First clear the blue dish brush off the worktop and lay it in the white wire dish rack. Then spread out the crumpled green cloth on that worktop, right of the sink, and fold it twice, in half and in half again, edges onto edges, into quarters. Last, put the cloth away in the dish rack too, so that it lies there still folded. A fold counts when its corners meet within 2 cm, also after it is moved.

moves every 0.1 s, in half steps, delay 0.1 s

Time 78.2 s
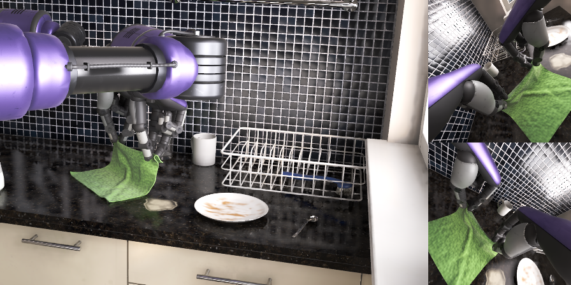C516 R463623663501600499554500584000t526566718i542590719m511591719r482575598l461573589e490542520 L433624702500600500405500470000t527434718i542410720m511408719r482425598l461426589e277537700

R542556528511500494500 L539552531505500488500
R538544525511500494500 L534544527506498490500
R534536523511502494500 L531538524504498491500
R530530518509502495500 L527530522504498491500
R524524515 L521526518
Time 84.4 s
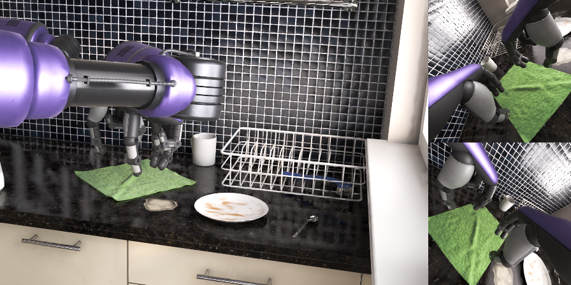C516 R459633659500600499558501582062t526538717i542626720m511626719r483570616l463569604e489547519 L428633698499600499407499464062t526462717i542374719m511374719r482430616l463432604e275539700

R505528502e493534499 L504528498
R502526499 L499524498
R499526498 L497526499
R499524498 L497524499e531510507
R496518497 L497518499
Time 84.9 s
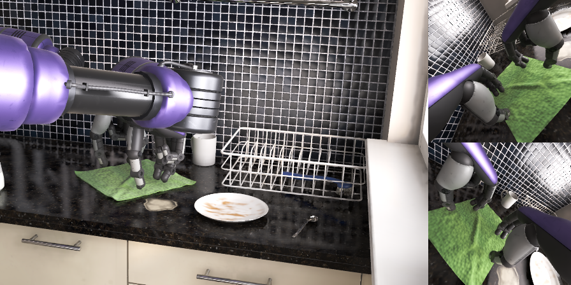C516 R460641660500600500558500582062t526538717i542626720m511626719r483570616l463569604e489552519 L429641698499600500407499462062t526462717i542374719m511374719r482430616l463432604e277540700

hold
hold
hold
R499502498 Li499501501
Rt500506500i500494499m500496500 L499500498t500494500i500504500m500504500
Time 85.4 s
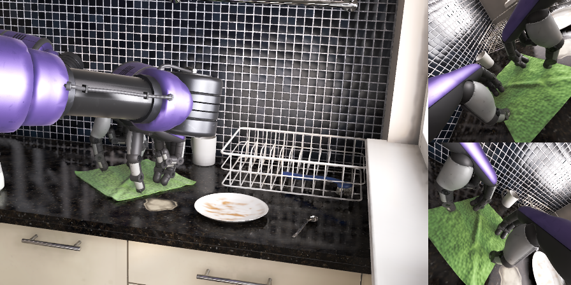C516 R460643660500600500558500581062t526538717i542626720m511626719r483570616l463569604e489552519 L429642698500600500407500462062t526462717i542374719m511374719r482430616l463432604e277540700

R497502499i500494500 Lt500495500i500504500
Rm500496500 Li500505500m500504500
Rt500504500i500496500m500496500 Lt500497500i500504500m500504500
Rt500504500i500495500m500496500 Lt500497500i500504500m500504500
Ri500495500m500496500 Lt500497500i500505500m500504500
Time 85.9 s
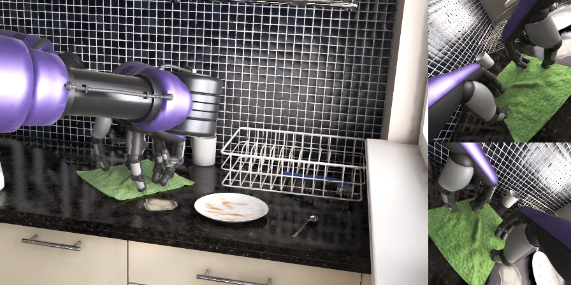C516 R460643660500600500558500582049t526544718i542619719m511620719r483570616l463569604e488552519 L429642698500600500407500462050t526457717i542380719m511380719r482430616l463432604e277540700

Rt500504500i500495500m500496500 Lt500496500i500505500m500504500
Rt500504500i500495500m500496501 Lt500496500i500505500m500504500
Rt500504500i500494500m500496501 Lt500496500i500505500m500504500
Rt500504500i500494500m500496500 Lt500496500i500505500m500504500
Rt500505500i500494500m500494500 Lt500496500i500505500m500504500
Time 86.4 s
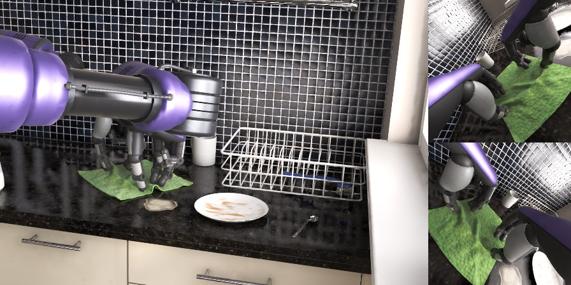C516 R460642660500600500558500582037t526549718i542611720m511613719r483570616l463569604e488552519 L430642698500600500407500462039t526452718i542387720m511386719r482430616l463432604e277540700

Rt500505500i500494500m500495500 Lt500496500i500506500m500504500
Rt500505500i500494500m500495500 Lt500496500i500506500m500504501
Rt500505500i499493500m500495500 Lt500496500i500506500m500504501
Rt500505500i499493500m500495500 Lt500496500i499506500m500504500
Rt500505500i500493499m500495500 Lt500496500i499507500m500506500
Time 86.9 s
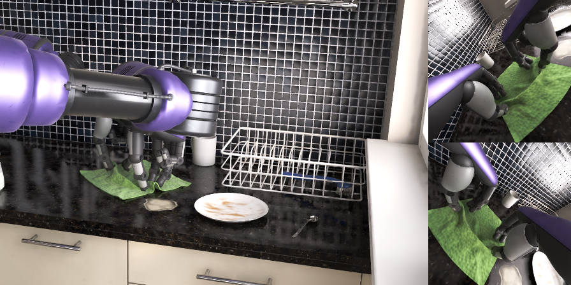C516 R460642660500600500558500582021t526556718i542603720m511605719r483570616l463569604e488552519 L430642698500600500407500462026t527446718i542395720m511393719r482430616l463432604e277540700

Rt500505500i500492499m500495500 Lt499496500i499507499m500505500
Rt500505500i500492499m500495500 L497502499t499495500i500508499m500505500
Rt500505500m500495500 Lt500495500i500507499m500505500
Rt500505500i499493500m500495500 Lt500495500i500506500m500505500
Rt500506500i499494500m500495500 Lt500495500i500506500m500505500
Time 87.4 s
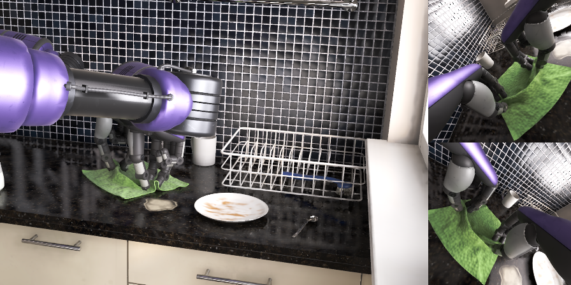C516 R459642660500600500558500582007t526563718i542594720m511597719r483570616l463569604e488552519 L430642698500600500407500462011t526439718i542404720m511401719r482430616l463432604e277540700

Rt500506500i499493499m500495500 Lt500495500i499506500m500505500
Rt500507500i499496499m500495500 Lt500495500i499507499m500505500
Rt500502499m500494500 Lt500494500i499507499m500506500
Rm500494499 Lt500493499m500506499
Rt501511497i499492498m500497498r500500499 Lt500498499m500507499
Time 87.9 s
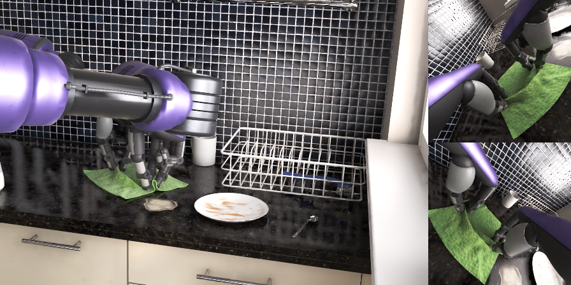C516 R459642660500600500558500582002t526563719i542593721m511591720r483570616l463569604e488552519 L430642698500600500407500462001t527436719i542409721m511407720r482430616l463432604e277540700

Rt501520495i498489496m499495496r500500495l500501496 Lt500491497i499506498m500504498r500500499
Rt502528492i496485495m499491495l501501495 Lt501482494i498509496m499507496r500499495l500499496
Rt502527491i496486494m499489494r500500495 Lt501473491i496513495m499510494r500500495l501499495
Rr500500495l501501496 Lt502472491r500500495
Rr500501495l501501496 Lr500499495l501499496
